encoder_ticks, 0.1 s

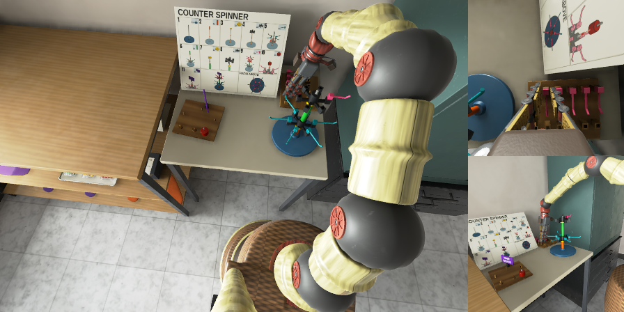R joints -6 23 27 71 14 59 -97, 684 132 55, -2 21 -98, 99 10 0, 20. Torso joints 3. Base. Camera 37 207 731, 41 10 -91, 24 -97 0
1976,2307,2360,2860,2210,2717,944,20,3,0,0,2048

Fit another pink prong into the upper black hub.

1976,2308,2359,2858,2209,2720,939,0,2,0,0,2048
